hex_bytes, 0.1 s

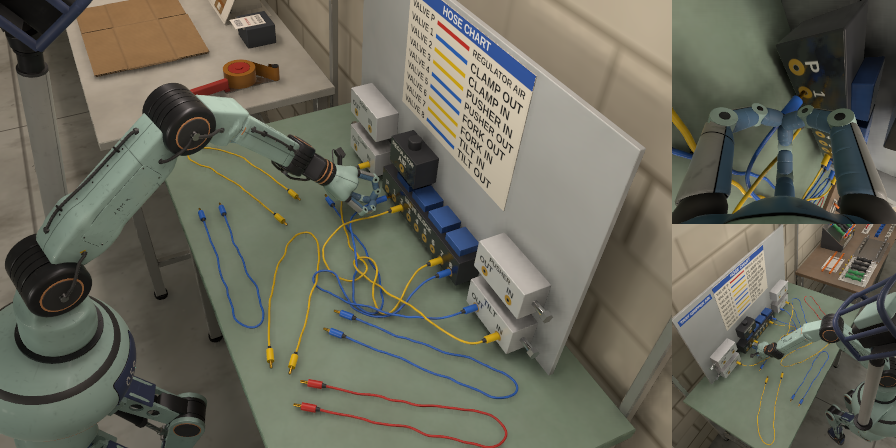R 90 1062 1176, 74 66 11, 57 -54 -61, 1, tips 0 -10 134, 5 3 130, -8 7 134. Base. Camera 1105, 0 70 72, 100 0 0

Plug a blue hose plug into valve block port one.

80280E815800800800FFF800800800800800800800800800800800800
